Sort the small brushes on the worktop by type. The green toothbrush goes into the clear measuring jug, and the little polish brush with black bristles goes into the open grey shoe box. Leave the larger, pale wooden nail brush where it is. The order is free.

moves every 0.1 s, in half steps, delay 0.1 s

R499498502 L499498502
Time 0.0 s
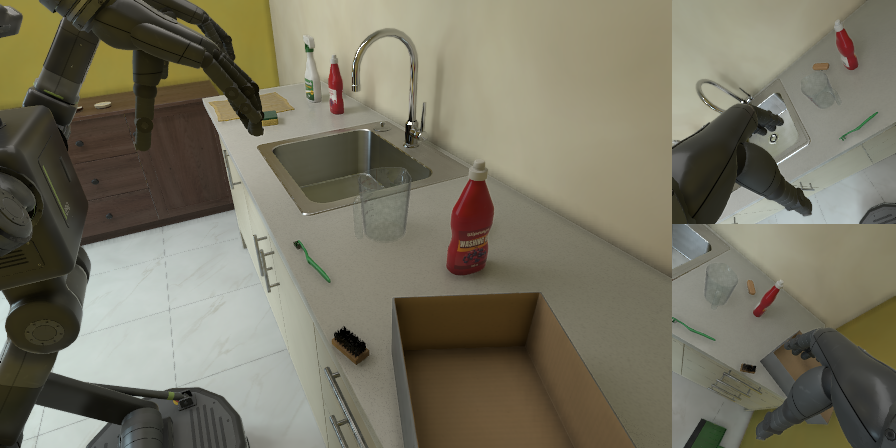C532 R454537363500600500593500538096t515488623i521606624m504606625r487607622l472604602e380524308 L429535447500600500408500462096t515512623i521394624m504394625r487393622l472396602e365506504

Lm500502500
Li498500500m500519499r500511501l500502501
L500500504i496500500m500544485r500542494l502524507
R500498504 L500500504i495500500m502555462r502563467l506554496
Lm502541456r503551448l507561468
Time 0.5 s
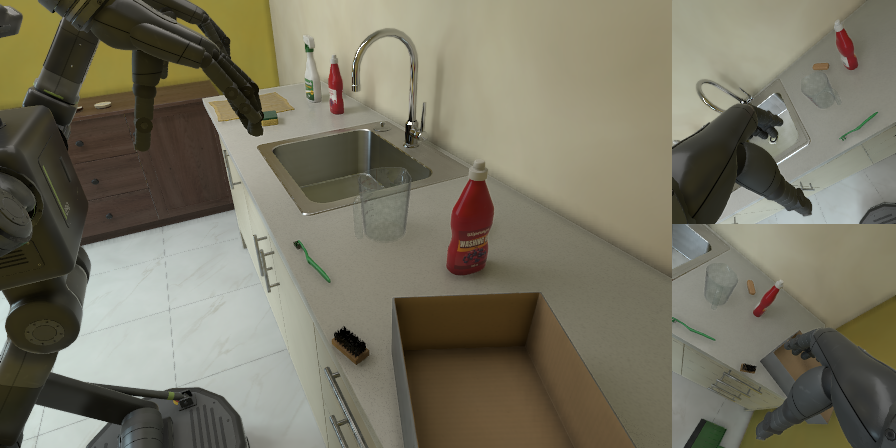C532 R454537363500600500593500538096t515488623i521606624m504606625r487607622l472604602e380524308 L429535447500600500408500462091t515512623i519394624m504416623r487410622l472403605e365506504

Li498500500m502517469r502523457l505538455
Ll501511465
Lm500501494l500500486
Li500501500m500500496r500499495l500499493
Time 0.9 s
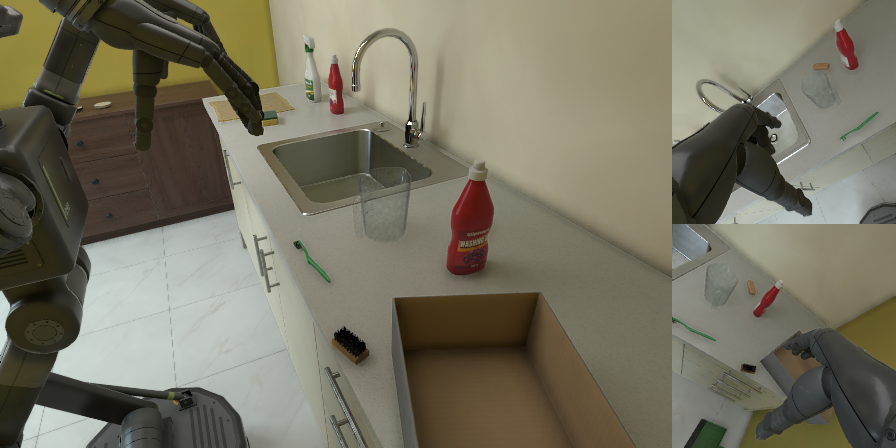C532 R454537363500600500593500538096t515488623i521606624m504606625r487607622l472604602e380524308 L429535447500600500408500462071t515512623i516395624m506456579r490460571l479462566e365506504

L507516503498500499500t500494501i500506501l501499496
L518542503496498498500t500489501i500511501
L531572504493498497500t500488501i500514498
L540590503491498496500t500489499i499514492
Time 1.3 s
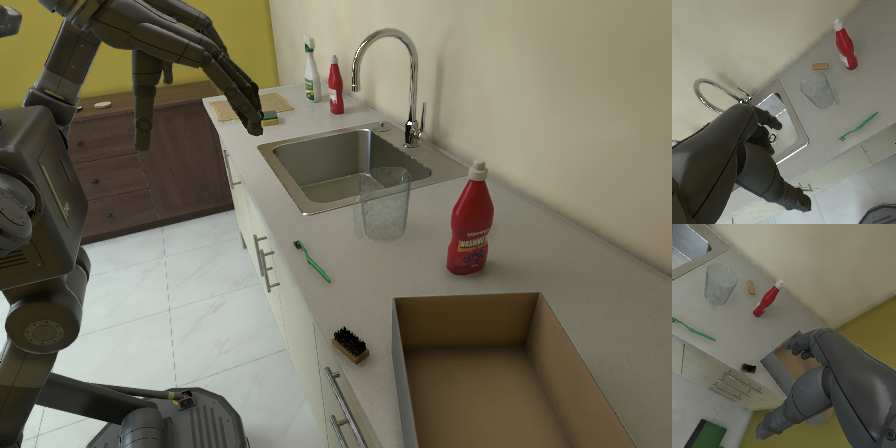C532 R454537363500600500593500538096t515488623i521606624m504606625r487607622l472604602e380524308 L431539447501600499408500461062t515506624i516401625m506456575r490460566l479461560e367507505

L544602503491498496500t500489493i500514484
L546608504491496496500t500488485i501511485
L547610502491496496500t500489484i501510491e537540511
L547610502491498496500t501491489i502510498
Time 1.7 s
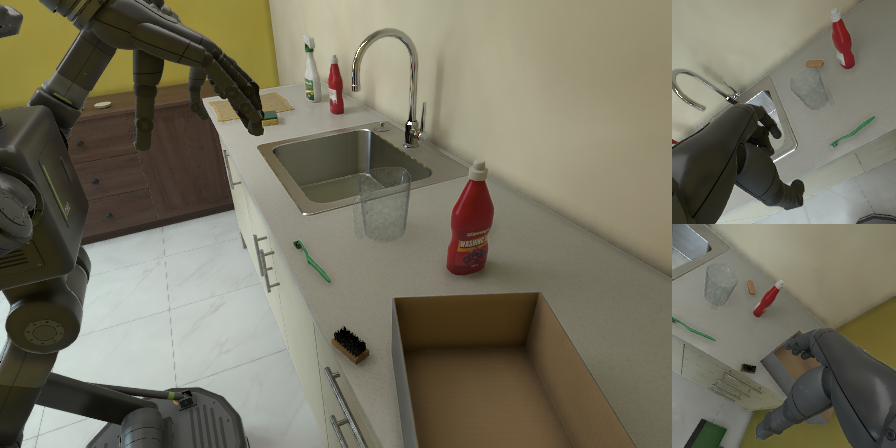C532 R454537363500600500593500538096t515488623i521606624m504606625r487607622l472604602e380524308 L439558447503600493408500460036t516490618i516421610m506456575r490460566l479461559e374515509

L544608503491498494500t501488495i500505500
L544610503491498494500t501490498i500505500
L546608504490496494500t500498499i501505499m500500499r500500499
L547608502489496495500t500494498i502512495m500500497r500500497l500500498
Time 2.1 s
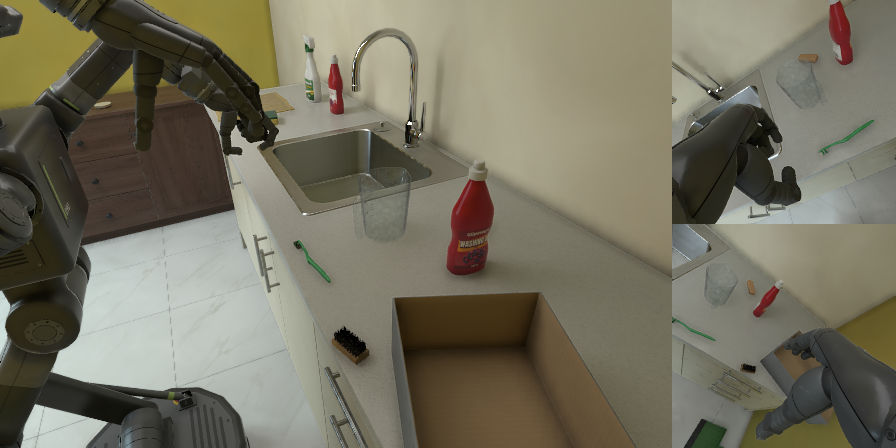C532 R454537363500600500593500538096t515488623i521606624m504606625r487607622l472604602e380524308 L449581447506599487409500458019t517477607i517430608m506456575r490460566l479461559e381524510

L545608501491498496500t500501500i500501500m500501500r500501500l500501500
L545608501491498494500t501498500m500500501r500500501l500500501
L544608503491496494500t501500501
L543606505491496494500
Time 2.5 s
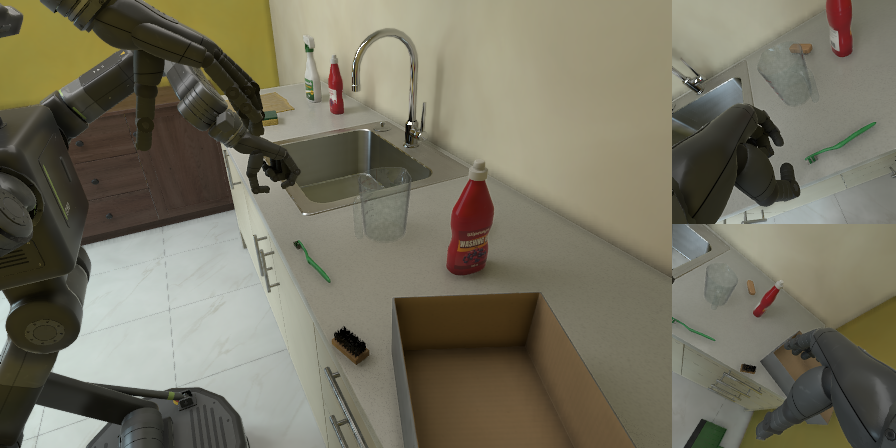C532 R454537363500600500593500538096t515488623i521606624m504606625r487607622l472604602e380524308 L458603446509598481410500457014t517475606i517434607m506457574r490460566l479461559e390537510

L538602502491498496500e529564488
L527592502493498497500
L516578502
L508564501
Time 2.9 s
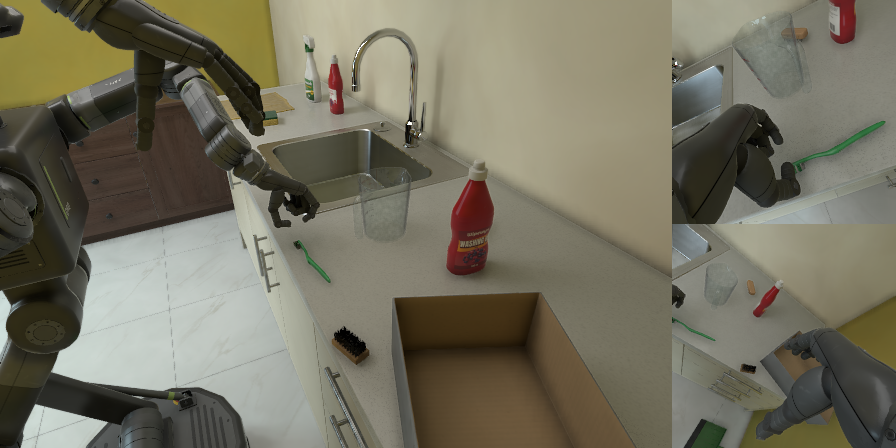C532 R454537363500600500593500538096t515488623i521606624m504606625r487607622l472604602e380524308 L466623446511596476411499455014t517474606i517433608m506456574r490460566l479461560e395550508

L502540501
L499516502
hold
hold
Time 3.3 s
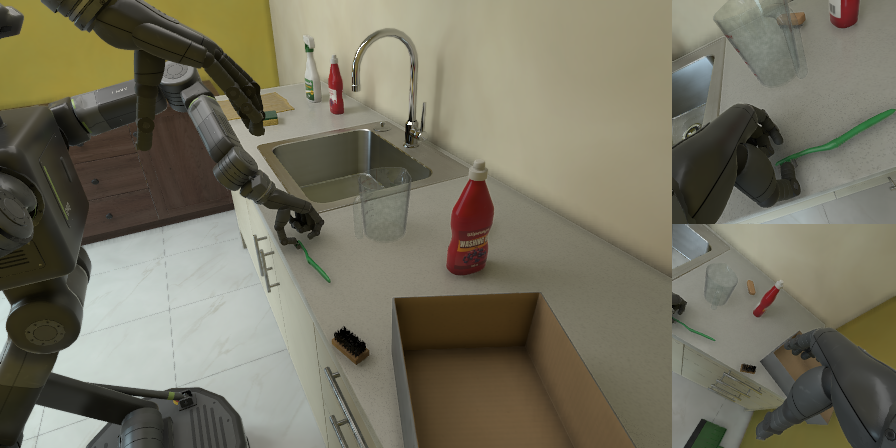C532 R454537363500600500593500538096t515488623i521606624m504606625r487607622l472604602e380524308 L467633446512596475411499455014t517474606i517433608m506456574r490460566l479461560e397556507

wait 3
L498496504
hold
hold
L497498501
hold
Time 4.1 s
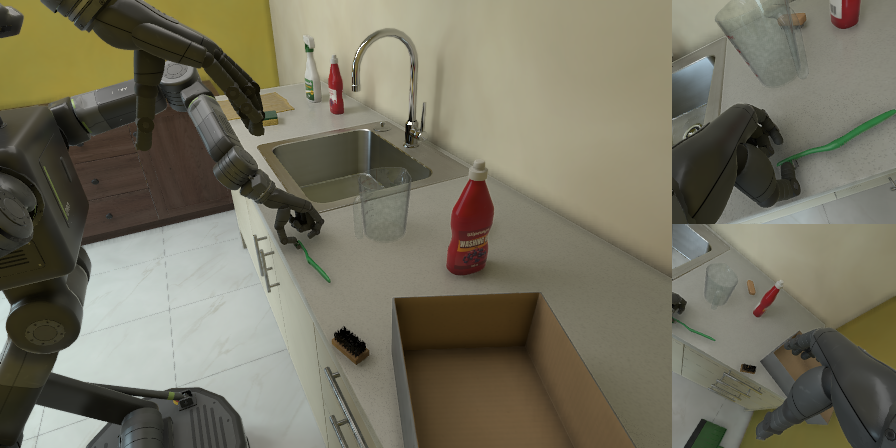C532 R454537363500600500593500538096t515488623i521606624m504606625r487607622l472604602e380524308 L467632446512596475411499455014t517474606i517433608m506456574r490460566l479461560e397556507

hold
L497502501
L497506503499500497500
L495510502
L495510502
L497510503
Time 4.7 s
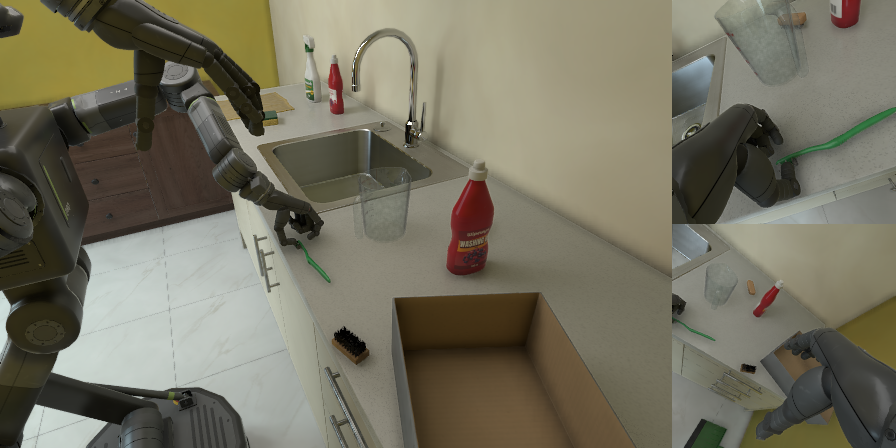C532 R454537363500600500593500538096t515488623i521606624m504606625r487607622l472604602e380524308 L467634446513596475411500454014t517474606i517433608m506456574r490460566l479461560e397557508

L499498502
L499496502t499501501
hold
hold
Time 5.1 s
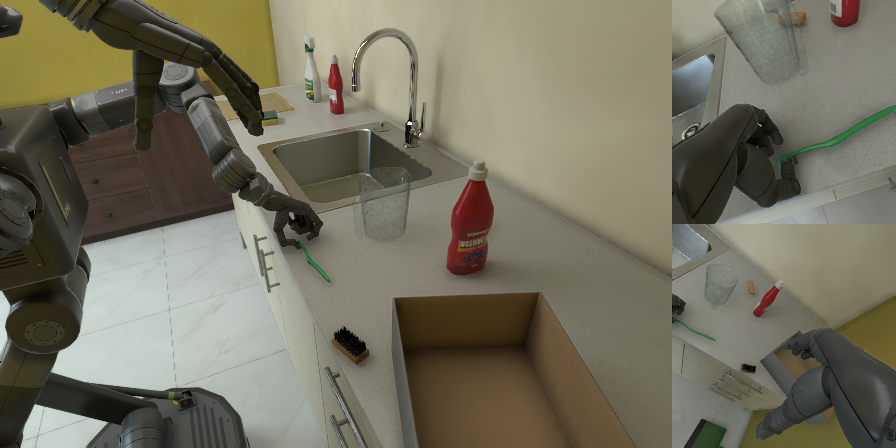C532 R454537363500600500593500538096t515488623i521606624m504606625r487607622l472604602e380524308 L467634446513596475411500454014t518474606i517433608m506456574r490460566l479461560e397557508

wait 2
L497500503
Lt500497500i500503500
Lt500495500i500505500
L499500502
Li501505500
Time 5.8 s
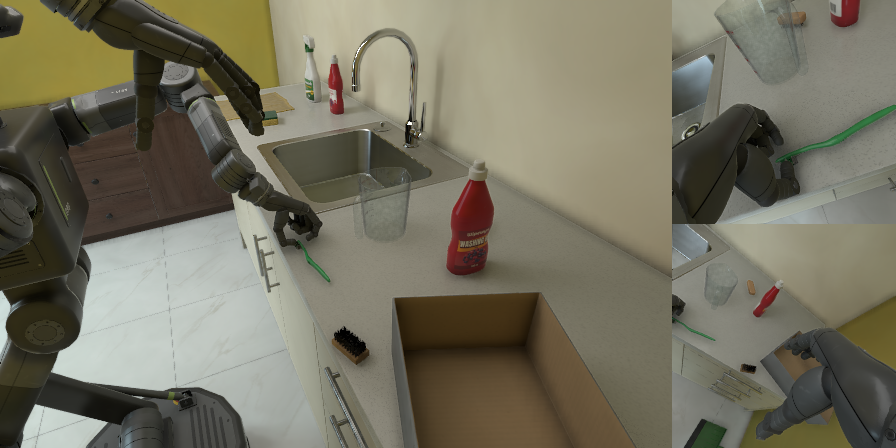C532 R454537363500600500593500538096t515488623i521606624m504606625r487607622l472604602e380524308 L467634446513596475411500455011t517472606i517435608m506456574r490460566l479461560e397557508

Li501505500
Lt500498501i501505500
Lt500498501i500505500
Lt500497501i500505500
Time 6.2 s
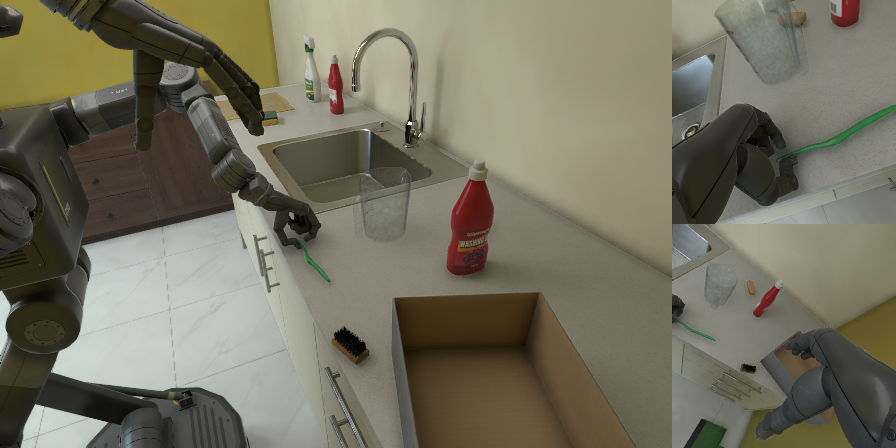C532 R454537363500600500593500538096t515488623i521606624m504606625r487607622l472604602e380524308 L467634446513596475411500454004t517468606i519441608m506456574r490460566l479461560e397557508

Lt500497501i500505500
Lt500497500i501505499
Lt500497500i501504499
Lt500497500
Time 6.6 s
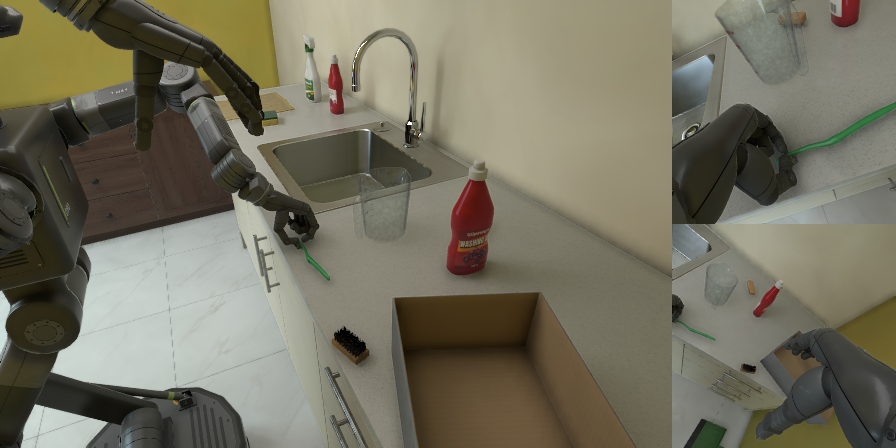C532 R454537363500600500593500538096t515488623i521606624m504606625r487607622l472604602e380524308 L467634446513596475411500454000t518464606i519446608m506456574r490460566l479461560e397557508

L499500502i499500500
L499492502t500497501
L499484502t500501500i500502499r500500499
L499474502t500498499i501504498m500500498r500500497l500500498
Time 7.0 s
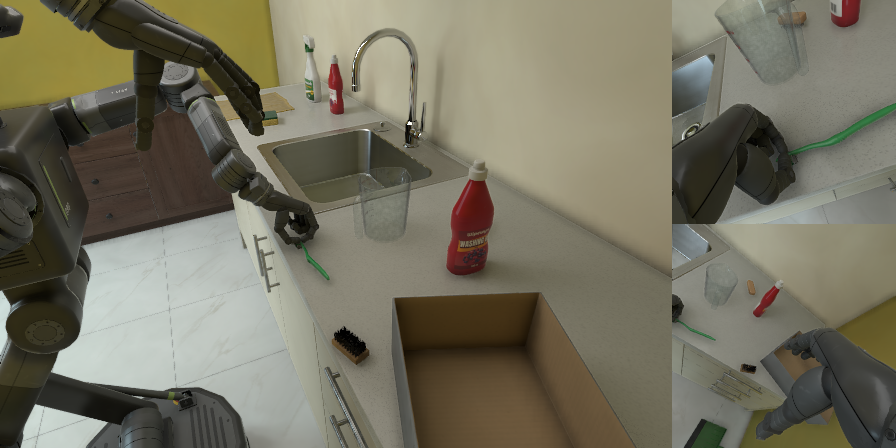C532 R454537363500600500593500538096t515488623i521606624m504606625r487607622l472604602e380524308 L467634447513596475411500454000t518461606i519447608m506456574r490460566l479461560e397557508

L499468502t500497498i501506497m500500497
L497460501t500496498m500500497r500500497l501500497
L497458501t501495498i501505498m500500497r500500497
L497468501t501495497i501505497m500500497r500500497l501499498
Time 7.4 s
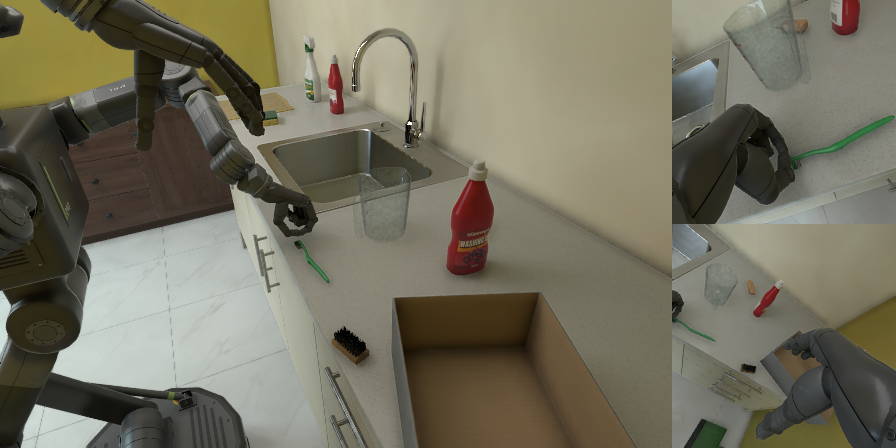C532 R454537363500600500593500538096t515488623i521606624m504606625r487607622l472604602e380524308 L467628447513596475411500454000t518461606i519450607m506456572r490460564l479461558e396553509

Lt501494497m500500497r500500497l501500498
Lt500496498i500503498m500500497r500500497l500500498
Lt500498500i500501500m500500497l500500498
Lt500499500r500499499
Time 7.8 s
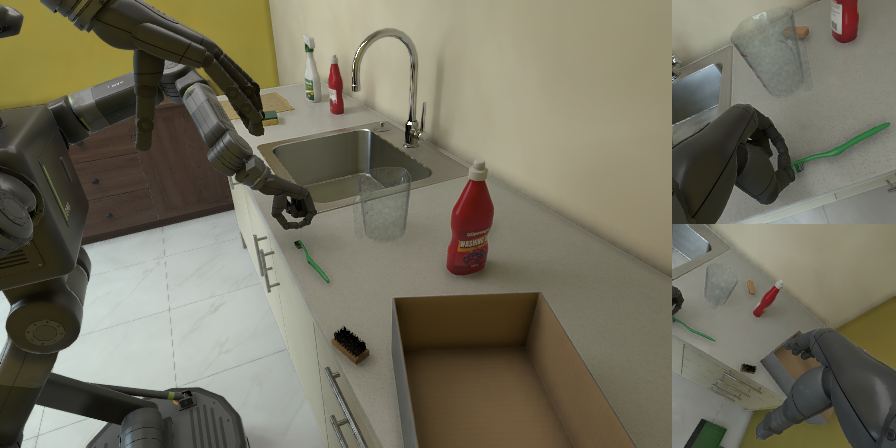C532 R454537363500600500593500538096t515488623i521606624m504606625r487607622l472604602e380524308 L467624446513596475411500455000t517461606i519450607m506456567r490460559l479460554e395551509

Lt500499499i500501499r500498500l500499500
Lm500500501
L497500501r500499501l500500501
Lm500500502
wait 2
Li500501499
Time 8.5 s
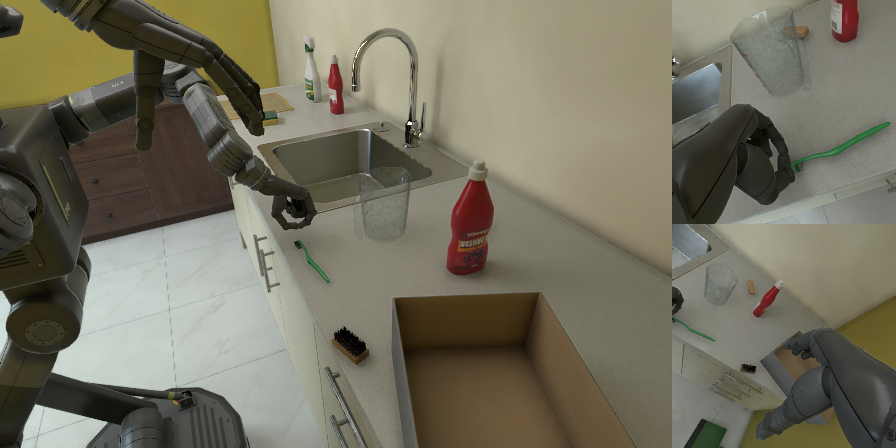C532 R454537363500600500593500538096t515488623i521606624m504606625r487607622l472604602e380524308 L467624446513596475411500454000t517461606i519449607m506456568r490458560l478460555e395551509

L497502501t500503500i500496500m500500502r500501501l501500501
L496506500t500509502i499487501m500501503r500500502l500500502
L494510500502500501500t500513501i498482501m500502504r500500502l500500503
L494510500t500512501m500501504r500500502
L494510498m500499503r500500502
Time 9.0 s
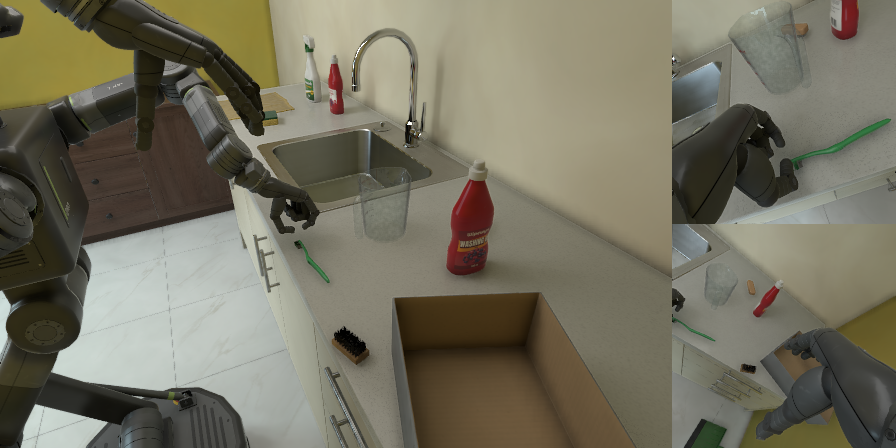C532 R454537363500600500593500538096t515488623i521606624m504606625r487607622l472604602e380524308 L466626446513596476411500454010t517471607i518435608m506458572r490458562l478460557e396552509

L496510500t500502500l500500501
L497510501m500499501r500500502
L499510502
L499510502l501501501
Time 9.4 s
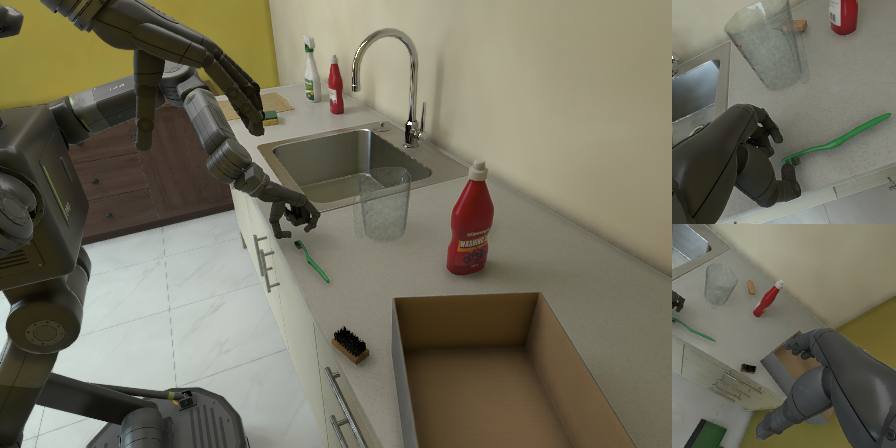C532 R454537363500600500593500538096t515488623i521606624m504606625r487607622l472604602e380524308 L465628446513596476411500454017t517475607i517430608m506457574r490459564l478460558e396553508

L499510502r500501501
L499510502
L497510501
L497510501
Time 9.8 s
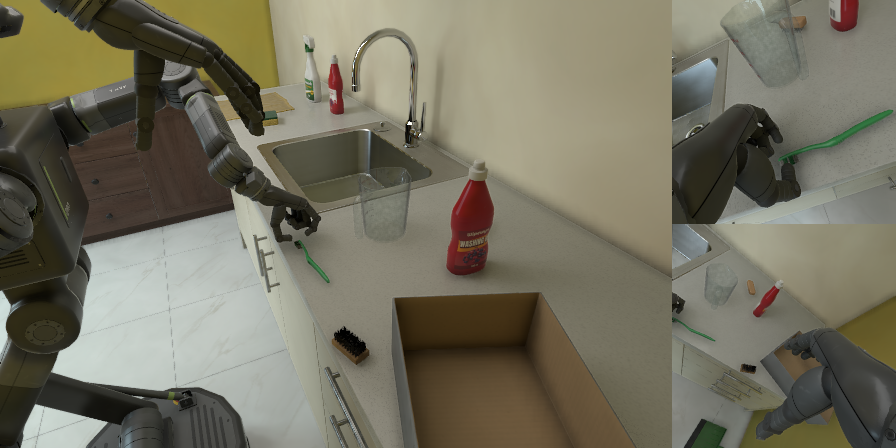C532 R454537363500600500593500538096t515488623i521606624m504606625r487607622l472604602e380524308 L466631446513596476411500454017t517475607i517430608m506457574r490459566l479461559e397555508

L497510501
L499512502
L499510502
L499510502
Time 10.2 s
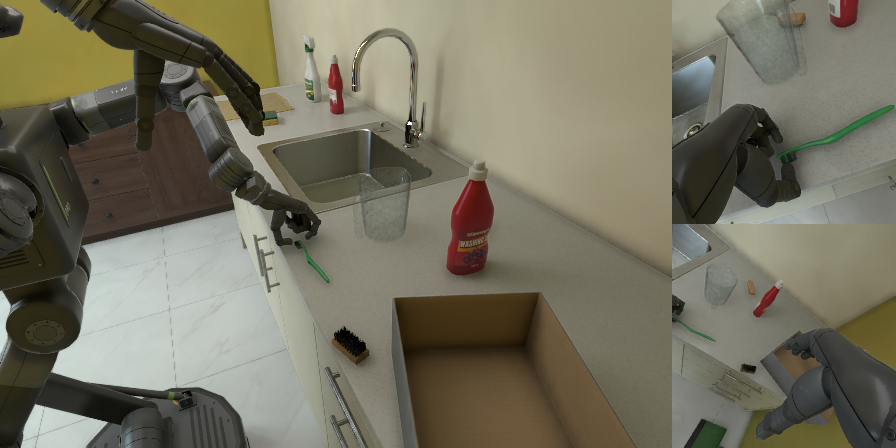C532 R454537363500600500593500538096t515488623i521606624m504606625r487607622l472604602e380524308 L465633446512596476411500455017t517475607i517430608m506457574r490460566l479461559e397556508

L499510502
L498510504
L499510502
L499510502
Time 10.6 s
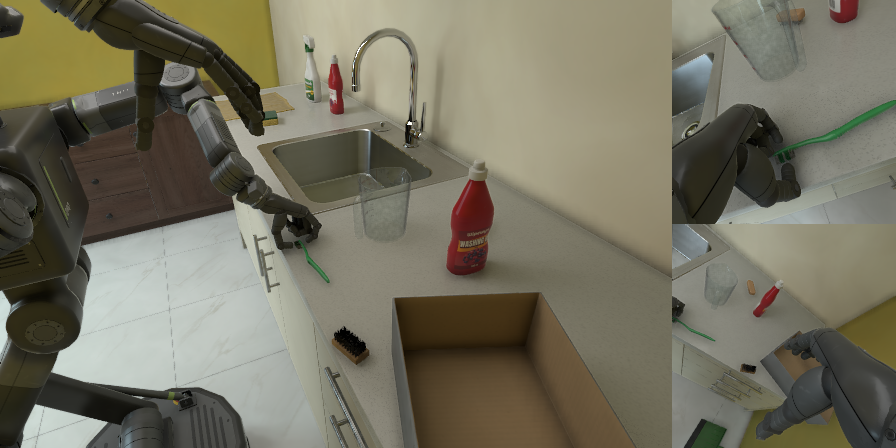C532 R454537363500600500593500538096t515488623i521606624m504606625r487607622l472604602e380524308 L466635446513596476411500454017t517475607i517430608m506457574r490460566l479461559e397558507

L497510501
L497498501
Li500501500
hold
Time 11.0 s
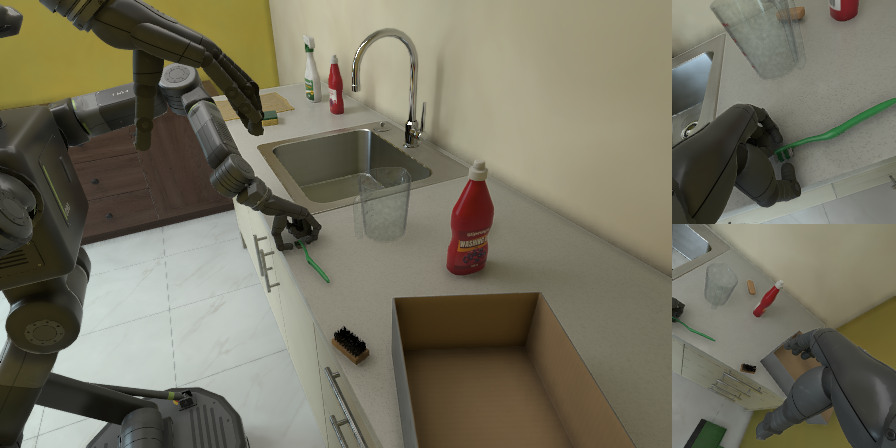C532 R454537363500600500593500538096t515488623i521606624m504606625r487607622l472604602e380524308 L465636446513596476411500454016t517475606i517430608m506457574r490460566l479461559e397558507

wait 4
L499500502t500497500i500503500
Lt500495500i500505500
Li500505500
Li501505500
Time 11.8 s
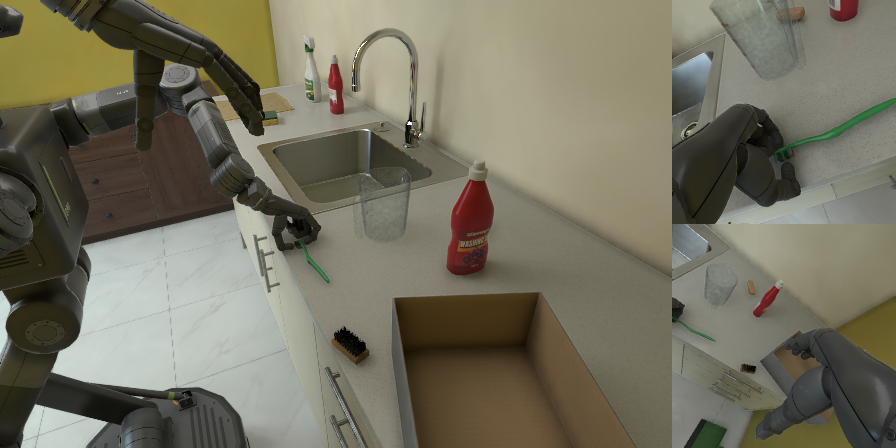C532 R454537363500600500593500538096t515488623i521606624m504606625r487607622l472604602e380524308 L466636446513596476411500454013t517473607i517434608m506457574r490460566l479461559e398558507

Lt500498500i501505500
Lt500498500i501505500
Lt500497500i500505500
Lt500497500i500505500
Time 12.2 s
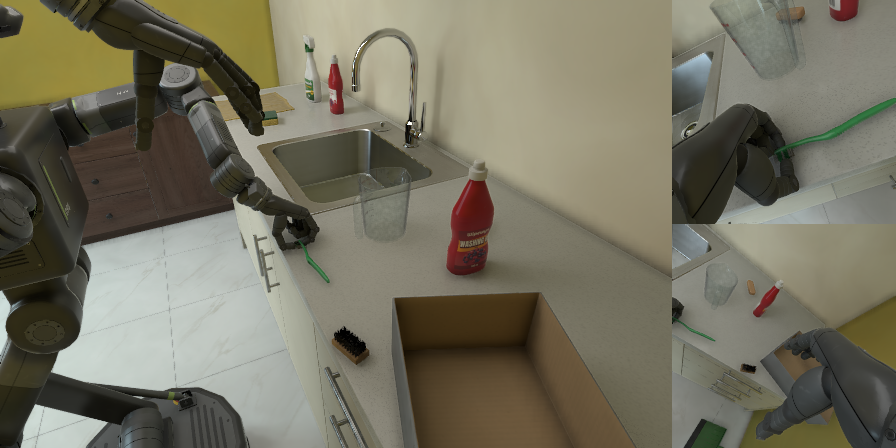C532 R454537363500600500593500538096t515488623i521606624m504606625r487607622l472604602e380524308 L465636446513596476411500454006t518470606i518440608m506457574r490460566l479461559e398558507

Lt500500499i500501499
Lt500498499i501503498m500500499r500500499l500500499
Lt500495498i501505497m500500497r500500497l500500497
Lt500497498i500504498
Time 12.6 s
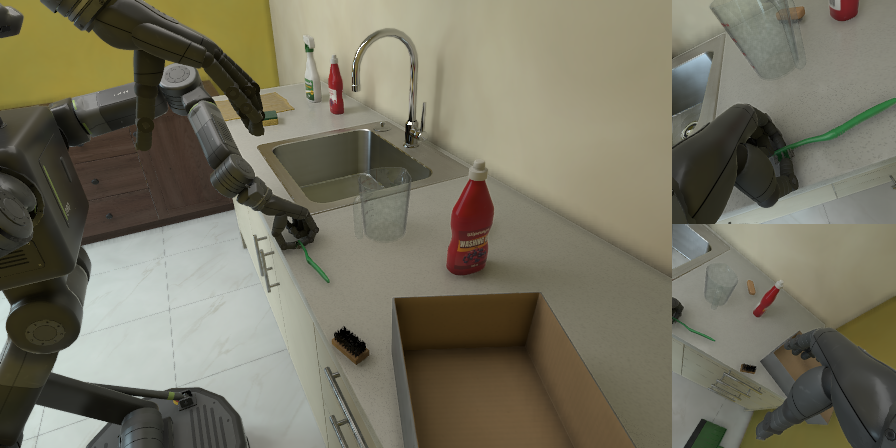C532 R454537363500600500593500538096t515488623i521606624m504606625r487607622l472604602e380524308 L466636446513596476411500454004t518468606i519442608m506457574r490460565l479461559e398558507

Lt500500499i500502499m500500497r500500497l501500497
L499492502m500500497r500500497l501499498
L499482502m500500497l500499498
L499472502m500500497r499499498
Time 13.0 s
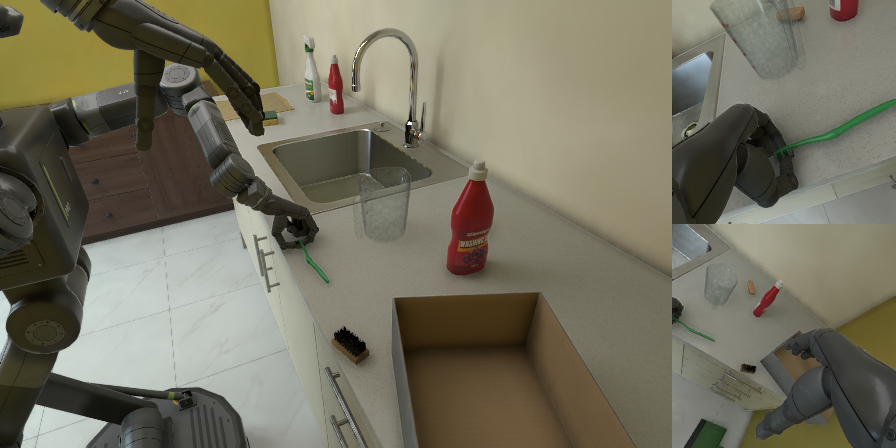C532 R454537363500600500593500538096t515488623i521606624m504606625r487607622l472604602e380524308 L466636446513596476411500454004t518468606i518442608m507456569r491460561l479460555e397558507

L497468501t500498500i501503499
L497460501
L497458501
L497468501
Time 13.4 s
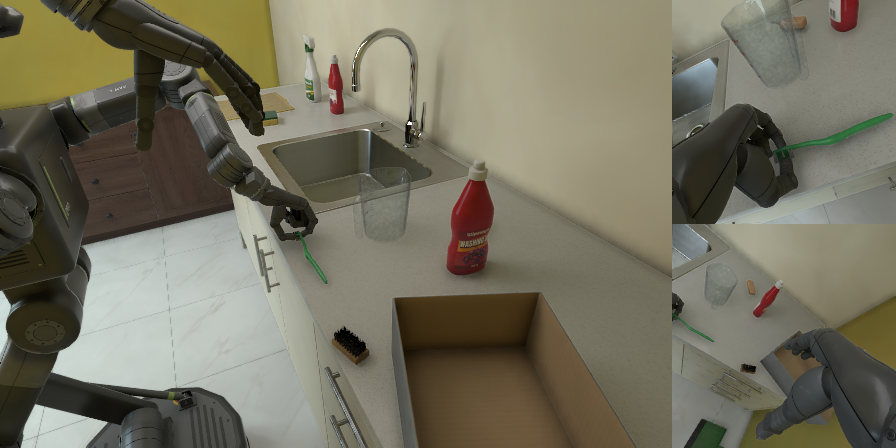C532 R454537363500600500593500538096t515488623i521606624m504606625r487607622l472604602e380524308 L466629446513596476411500454003t518468606i519442608m507456567r490459560l479460554e397555508

hold
hold
hold
L504490502508504497500
L508480501517510494500
